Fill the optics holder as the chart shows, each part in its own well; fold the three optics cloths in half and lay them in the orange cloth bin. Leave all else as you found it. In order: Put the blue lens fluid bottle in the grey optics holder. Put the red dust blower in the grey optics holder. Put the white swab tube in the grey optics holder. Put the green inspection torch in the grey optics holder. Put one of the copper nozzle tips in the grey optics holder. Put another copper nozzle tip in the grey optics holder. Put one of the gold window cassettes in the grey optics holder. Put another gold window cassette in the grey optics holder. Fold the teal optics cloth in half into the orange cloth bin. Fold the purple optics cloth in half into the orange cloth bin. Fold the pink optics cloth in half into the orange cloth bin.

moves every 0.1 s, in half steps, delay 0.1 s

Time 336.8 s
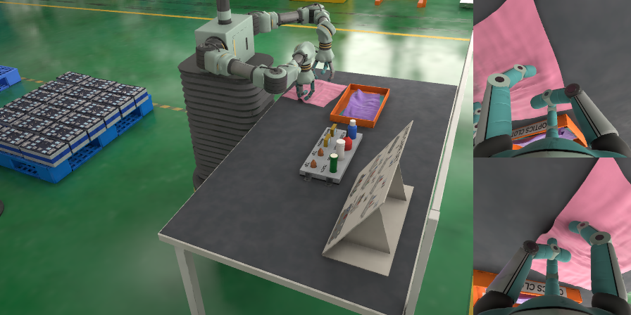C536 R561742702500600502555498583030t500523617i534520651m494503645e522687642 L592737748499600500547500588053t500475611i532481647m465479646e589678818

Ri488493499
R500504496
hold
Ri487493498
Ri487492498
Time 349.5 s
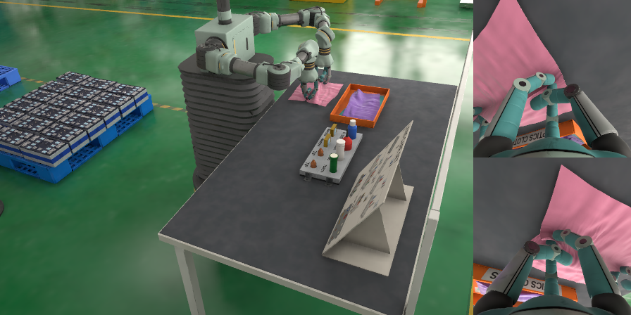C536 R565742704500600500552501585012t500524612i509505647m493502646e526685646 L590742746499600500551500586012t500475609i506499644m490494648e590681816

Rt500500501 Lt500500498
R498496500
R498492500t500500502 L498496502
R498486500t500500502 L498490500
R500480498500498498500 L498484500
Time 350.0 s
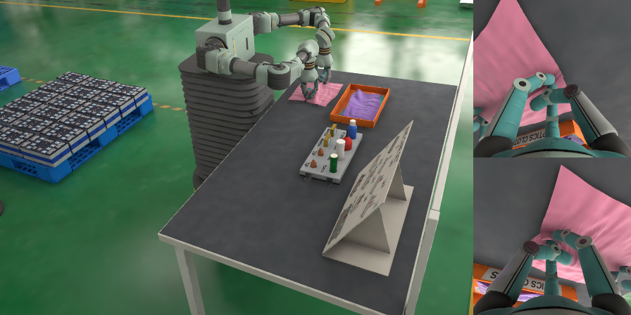C536 R565741704500600500552501585011t500523614i509505647m493502646e526685646 L590742746499600500551500586012t500475607i506499644m490494648e590681816

R500474498t500500498 L498474498500498500500
R500468498 L498466498t500500501
R500464498500498500500 L498460498t500500502
R500460498 L498458498t500500502
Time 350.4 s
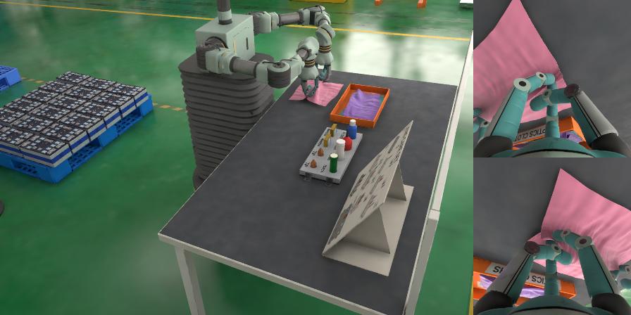C536 R566737704501600499551500586012t500524612i509505647m493502646e526682646 L591738746499600500550500587012t500475608i506499644m490495648e590679816

R500460498 L498458500500498498500
R500458498500498500500 L498458498t500500498
R500458498t500500501 L498456498
R500458498t500500502 L498456498
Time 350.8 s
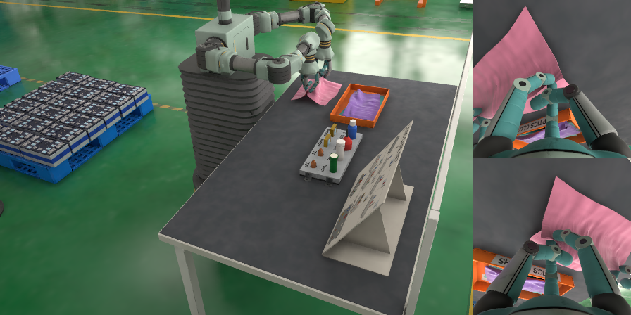C536 R566731704500600499551500586012t500524612i509505647m493502646e526677646 L591732746499600500549500587012t500475608i506499644m490495648e590675816

R500460498500498500500t500500502 L498456498
R500460498 L498458498502498500500
R500460498t500500498 L498458498t500500501
R500458498500498500500 L498458498
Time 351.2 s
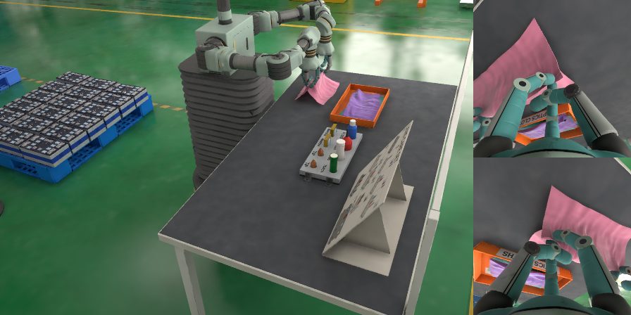C536 R567725704500600499550500587012t500524613i509505647m493502646e526673647 L591726745500600501549500587012t500475607i506499644m490495648e590671815

R500458498 L498456500500498500500t500500502
R500458498500498500500 L498456500t500500502
R500458498 L496456500
R500460498t500500501 L496458498t500500498
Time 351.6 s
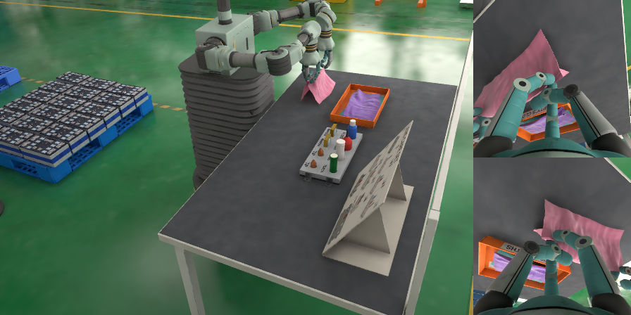C536 R567719703500600499549500587012t500524611i509505647m493502646e526668647 L591719745499600501548500588012t500475610i506499644m490495648e589667815

R500458498500498500500 L498458498
R500460498t500500502 L498458498500498500500
R500460498t500500502 L498458498
R500464498 L496462498
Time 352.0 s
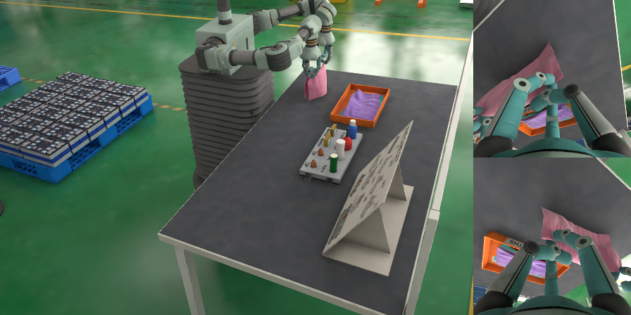C536 R567713703500600499548501588012t500523613i509505647m493502646e526664648 L591713745499600500548500588012t500475607i506499644m490495648e589664814

R500468498500498498500t500500498 L496466500t500500501
R500472498 L498472500
R498478498 L498478498500498498500t500500502
R498484500 L498482498t500500502
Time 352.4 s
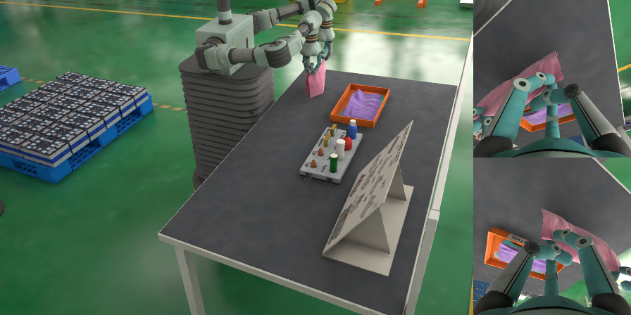C536 R568708703501600499547500588012t500524612i509505647m493502646e526660648 L591709745500600500547500588012t500475608i506499644m490495648e589661814

R498488500
Rt500500501 Lt500500498
hold
Rt500500502
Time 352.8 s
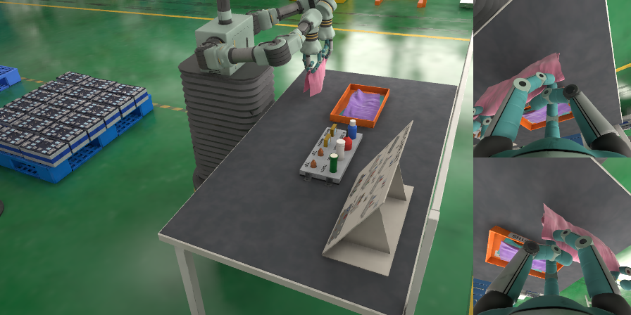C536 R568707703501600499548500588012t500524612i509505647m493502646e526660648 L591708745500600500547500589012t500474608i506499644m490495648e589660814

Rt500500502
hold
Rt500500498 Lt500500501
hold
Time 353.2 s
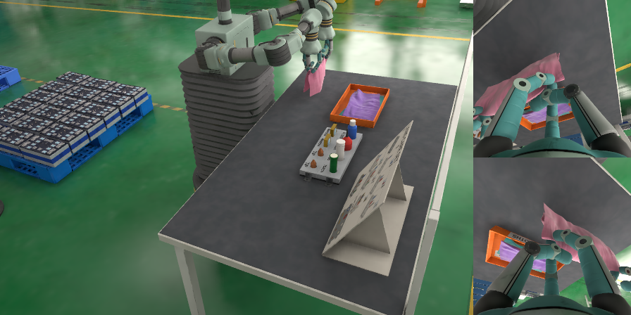C536 R568707703501600499548500588012t500524613i509505647m493502646e526659648 L591708745500600500547500589012t500474608i506499644m490495648e589660814

Lt500500502
Lt500500502
hold
R496498498t500500501 Lt500500498
hold
Rt500500502
R496498498t500499502
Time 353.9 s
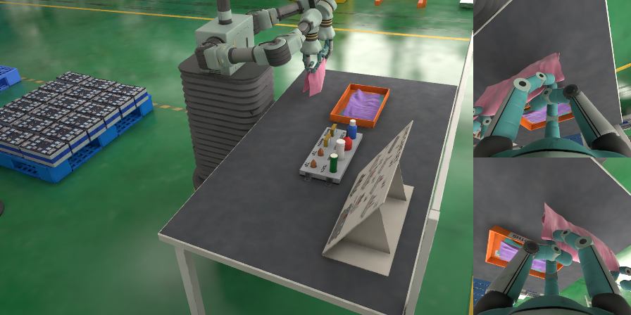C536 R568707703501600499547500588012t500524612i509505647m493502646e526660648 L591708745500600500547500588012t500474608i506499644m490495648e589660814

hold
Rt500500498 Lt500500501
hold
Lt500500502
R500496494 L500496496t500500502
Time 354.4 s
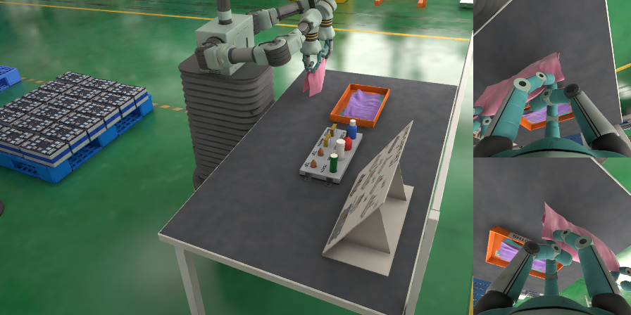C536 R568707703501600499547500588011t500523612i509505647m493502646e525660648 L591708745500600500547500588012t500474608i506499644m490495648e589660814

R504496488 L504494490500500498500
R510492480498500496500 L510492480498500496500t500500498
R516490472498500494500t500500501 L514490470496502494500
R522488462496500492500t500500502 L520486460496502492500
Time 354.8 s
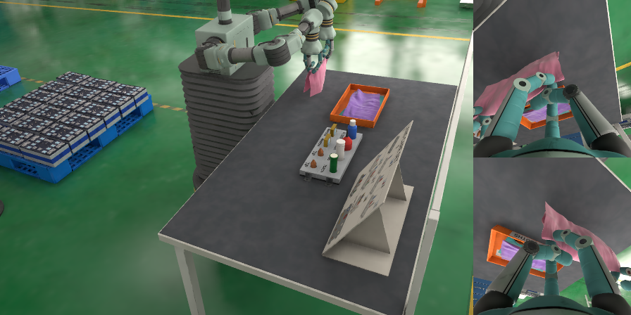C536 R570707700502600499547500588012t500523612i509505647m493502646e525659647 L593707743501600500547500588012t500474608i506499644m490495648e589660812

R526486454496500490500t500500502 L526484454496500490500
R530484448494500490500 L530484448494500488500
R532484444494500488500t500500498 L532484446494500488500t500500501
R534484444494500488500 L532482444494500488500
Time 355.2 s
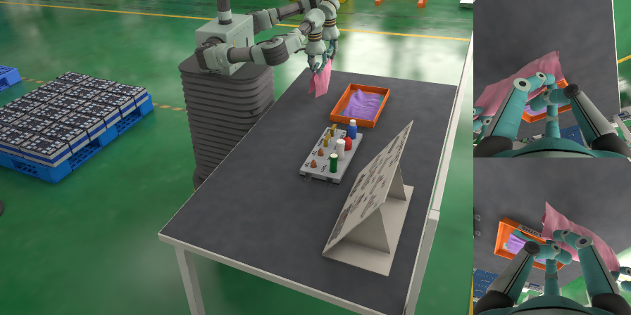C536 R575705693507600496548500588011t500523613i509505647m492502646e523657645 L598705735507600497547500588012t500474607i506499644m490495648e590658806

R534484444494500488500 L532482444494500488500t500500502
R532484444494500488500 L532482444494500488500t500500502
R533484442494500488500 L532484444492500488500
R534484444494500488500t500500501 L534484444492500488500t500500498
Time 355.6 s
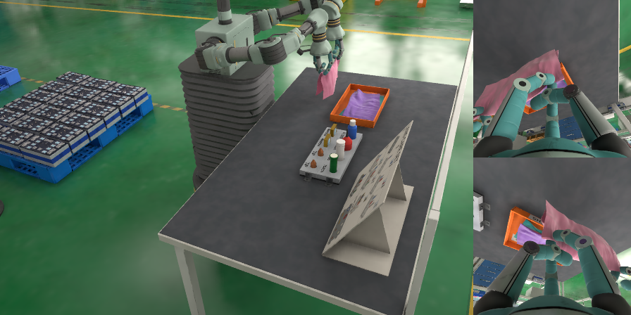C536 R580703684513599493547500588011t500523611i509505647m492502646e520655642 L603703726513599494547500588012t500474610i506499644m490495648e590657799

R536484444494500488500 L534484444492502488500
R538484446494500488500t500500502 L536486446494502488500
R538486448494500488500t500500502 L538488448494500488500
R540488450492500488500 L540488450494500488500
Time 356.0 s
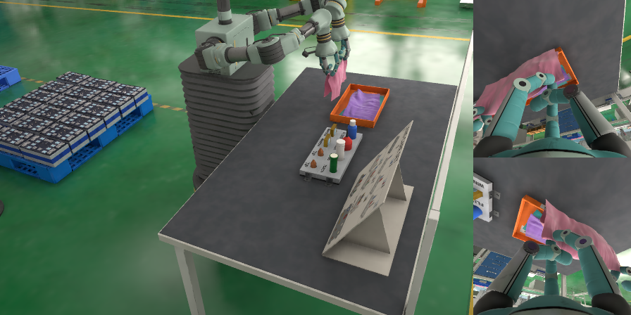C536 R587701675519598490547500588011t500523613i509505647m492502646e519654641 L610701717519598490547500588012t500474607i506499644m490495648e590656792

R542490452492500488500t500500498 L544490452492500486500
R546492454492500486500 L546492454492500486500t500500501
R548494456492500486500 L548494458492500486500t500500502
R550496458492500486500 L548494458492500486500t500500502
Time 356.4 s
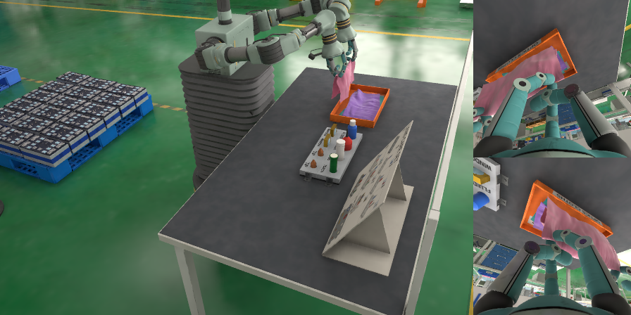C536 R595700668526596486547500588012t500523611i509505647m492502646e519654641 L617700710525596486547500588012t500474608i506499644m490495648e590656786

R550498460492500486500 L550496460492500484500
R550498460492500484500t500500501 L550498460492500484500t500500498
R550498460492500484500 L552498462492500484500
R552498462492500484500t500500502 L550498462492500486500
